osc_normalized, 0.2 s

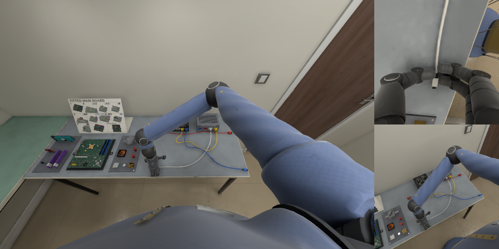R 464 215 800, -3 0 -100, -99 -12 3, 3, tips 0 -14 156, 15 10 158, -15 13 159. Base. Camera 133 -3 1698, 63 -1 -77, -1 -100 0

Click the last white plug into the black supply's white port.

[0.003, -0.005, 0.014, 0.000, 0.000, 0.000, 1.00, 0.000, 0.006, -0.004, 0.000, 0.000, 0.000, 0.000, -0.008, -0.002, 0.000, 0.000, 0.000]
